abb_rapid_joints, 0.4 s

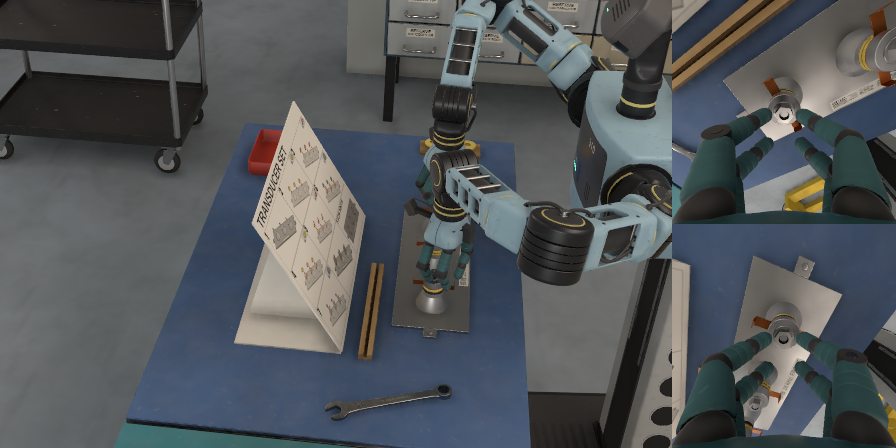R joints -54 147 60 123 -68 68 62, 365 -93 87, 0 0 -100, -96 -26 0, 24, tips 19 -20 131, 19 21 132, -19 20 131, -19 -20 131. L joints 115 47 -111 124 -77 79 -54, 379 140 85, 0 0 -100, -60 -80 0, 24, tips 18 20 131, 19 -20 131, -19 -20 131, -19 20 131. Torso joints 592. Base. Camera 565 1517 1164, 1 -82 -58, -100 -2 2
T_ROB_R: MoveAbsJ [-53.6,146.7,59.8,123.1,-68.1,68.1,62.1], vmax, fine, tool0;
T_ROB_R: g_MoveTo 24.5;
T_ROB_R: Set_thumb [19.1,-20.1,131.0];
T_ROB_R: Set_index [18.6,20.6,131.5];
T_ROB_R: Set_middle [-18.6,19.9,130.9];
T_ROB_R: Set_ring [-18.6,-19.8,131.1];
T_ROB_L: MoveAbsJ [115.2,46.8,-111.0,124.1,-77.0,78.9,-53.8], vmax, fine, tool0;
T_ROB_L: g_MoveTo 23.6;
T_ROB_L: Set_thumb [18.3,19.7,131.0];
T_ROB_L: Set_index [18.6,-20.2,131.4];
T_ROB_L: Set_middle [-18.6,-19.7,131.1];
T_ROB_L: Set_ring [-18.6,20.2,131.5];
Set_torso [591.7];
Set_base [0.0,0.0,0.0];

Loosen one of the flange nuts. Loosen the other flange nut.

T_ROB_R: MoveAbsJ [-55.4,146.8,61.0,121.3,-69.2,69.3,90.5], vmax, fine, tool0;
T_ROB_R: g_MoveTo 24.6;
T_ROB_R: Set_thumb [19.1,-20.1,131.7];
T_ROB_R: Set_middle [-18.6,19.6,131.0];
T_ROB_R: Set_ring [-18.6,-19.6,131.2];
T_ROB_L: MoveAbsJ [113.5,47.9,-109.6,122.8,-77.7,80.3,-84.1], vmax, fine, tool0;
T_ROB_L: g_MoveTo 23.1;
T_ROB_L: Set_thumb [18.3,20.2,131.1];
T_ROB_L: Set_middle [-18.6,-19.2,131.0];
T_ROB_L: Set_ring [-18.6,20.1,131.5];
Set_base [0.1,0.0,0.0];
